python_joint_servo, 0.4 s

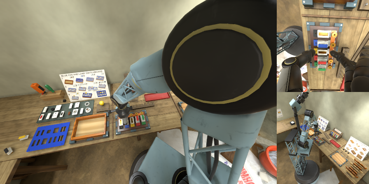R joints -65 24 13 125 -10 32 41, 183 509 152, 0 0 -100, 71 71 1, 48, tips 0 -37 176, 30 123 159, 0 35 178, -30 121 160. Torso joints 539. Base. Head 35 52. Camera 1 253 863, 50 35 -79, 58 -82 0
arm.servo_j([-1.137, 0.418, 0.227, 2.179, -0.176, 0.552, 0.708])
arm.gripper.move(0.048)
arm.move_thumb(0.000, -0.037, 0.176)
arm.move_index(0.030, 0.123, 0.159)
arm.move_middle(0.000, 0.035, 0.178)
arm.move_ring(-0.030, 0.121, 0.160)
torso.move(0.539)
base.move(0.000, 0.000, 0.000)
head.move(0.616, 0.909)

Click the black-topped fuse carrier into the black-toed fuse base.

arm.servo_j([-1.134, 0.415, 0.230, 2.176, -0.174, 0.561, 0.705])
arm.move_index(0.030, 0.125, 0.157)
arm.move_middle(0.000, 0.035, 0.177)
arm.move_ring(-0.030, 0.123, 0.158)
head.move(0.613, 0.909)
